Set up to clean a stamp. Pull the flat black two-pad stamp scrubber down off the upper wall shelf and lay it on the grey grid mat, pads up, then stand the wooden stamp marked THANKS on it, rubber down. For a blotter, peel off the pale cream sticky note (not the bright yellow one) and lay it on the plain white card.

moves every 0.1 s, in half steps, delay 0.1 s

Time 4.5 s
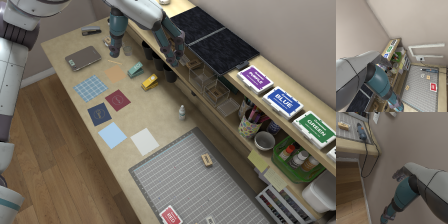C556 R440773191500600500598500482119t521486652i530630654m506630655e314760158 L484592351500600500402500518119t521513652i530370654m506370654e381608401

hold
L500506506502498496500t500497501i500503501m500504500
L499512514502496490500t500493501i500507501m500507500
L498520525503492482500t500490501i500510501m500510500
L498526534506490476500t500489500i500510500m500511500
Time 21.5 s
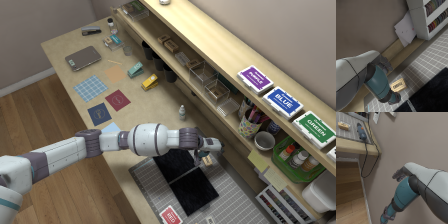C556 R440773191500600500598500482119t521486652i530630654m506630655e314761158 L544772366500600500406500465080t521492653i530392654m506391654e406734367

L498540504500496500500t500492500i500508500m500507500
L497554505500494500500t500489500i500510500m500510500
L498552507500494500500t500495500i500505500m500505500
L497548505500494500500t500496500i500504500m500505500
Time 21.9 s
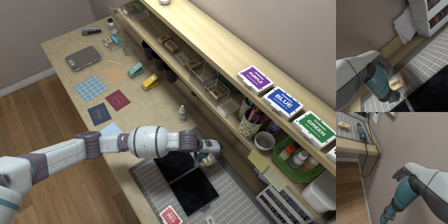C556 R440773191500600500598500482119t521486652i530630654m506630655e314761158 L544779367500600500407500463066t522485653i529399654m506398654e405736365

L497538503t500499500m500501500
L498522501502498499500t500488499i500509499m500504499
Lt500499500i500501500m500502500
Lt500495500i500504500m500503500
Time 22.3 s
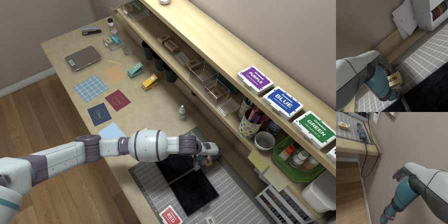C556 R440773191500600500598500482119t521486652i530630654m506630655e314761158 L543787368500600500408500460056t522480653i529405654m506402654e404739362

Lt500504501i500497501m500500501
Lt500500501i500501500m500501500
Lt500497500i500504500m500504500
Lt500495500m500505500
Lt500495500i500505500m500505500
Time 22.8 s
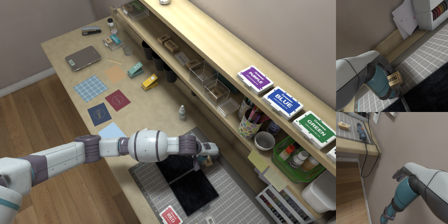C556 R440773191500600500598500482119t521486652i530630654m506630655e314761158 L543787368500600501408500460048t522476653i529409654m506407654e404739362

Lt500496500i500505500m500505500
Lt500496500m500505500
Lt500496500i500505500m500505500
Lt500496500i500505500m500505500
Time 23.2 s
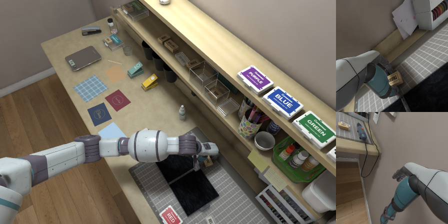C556 R440773191500600500598500482119t521486652i530630654m506630655e314761158 L543787368500600501408500460038t522472653i529414654m506412654e404739362

Lt500499500i501500500m500499500
Lt501487497i500507498m500503499
Lt502474492i500515495m500507497
Lt503465488i500522493m500512496
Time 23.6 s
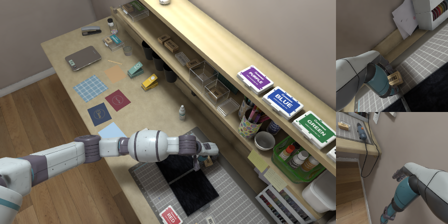C556 R440773191500600500598500482119t521486652i530630654m506630655e314761158 L543787368500600501408500460035t522470653i530416655m506414654e404739362

Lt503467489
Li499523493m501513496
hold
Lt503467489
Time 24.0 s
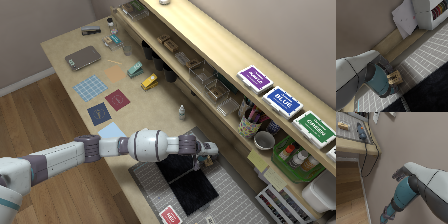C556 R440773191500600500598500482119t521486652i530630654m506630655e314761158 L543787368500600501408500460032t522468653i530416654m506415654e404739362

hold
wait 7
L500496500
L500480500
L497458500
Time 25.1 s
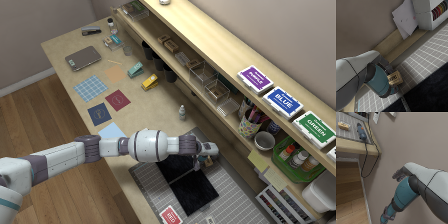C556 R440773191500600500598500482119t521486652i530630654m506630655e314761158 L543786368500600501408500460032t522468653i529417654m506415654e404738363

L490438501
L475432498
L441450496
L407474496
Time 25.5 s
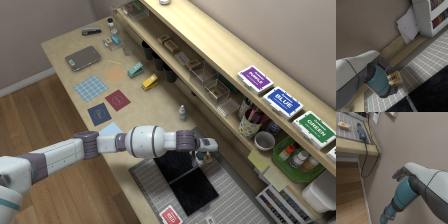C556 R440773191500600500598500482119t521486652i530630654m506630655e314761158 L540774368501600501408501460032t522468653i529417654m506415654e403736366

L385494496498500501500
L380500496
L383504496
L393506495
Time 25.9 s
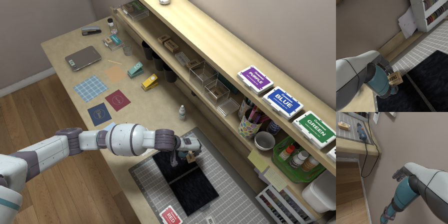C556 R440773191500600500598500482119t521486652i530630654m506630655e314760158 L516772367501600501409501460032t522468653i529417654m506415654e382737371

L419522496
L448542498
L476552500
L493550501
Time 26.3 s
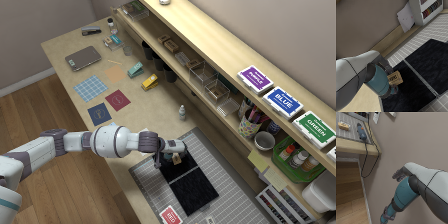C556 R440773191500600500598500482119t521486652i530630654m506630655e314760158 L501777367501600500409501459032t522468653i529417654m506415654e365738370

L501536502
L500524500
L499510498
hold
